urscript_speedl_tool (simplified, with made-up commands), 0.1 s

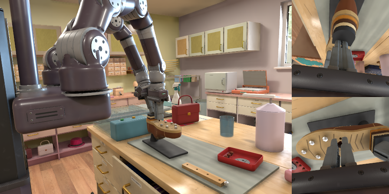R 49 214 877, 1 100 0, -48 0 88, 10. L 24 203 955, 24 86 -45, 88 0 47, 2. Base. Camera 1178, -1 14 99, 100 5 0

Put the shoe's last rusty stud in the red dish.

right: speedl(in_tool([-0.018, -0.028, -0.015, 0.00, 0.00, 0.00]), a=5)
right: rq_move(255)
left: speedl(in_tool([0.000, 0.000, 0.000, 0.00, 0.00, 0.00]), a=5)
left: rq_move(238)
set_base([0.000, 0.000, 0.00])
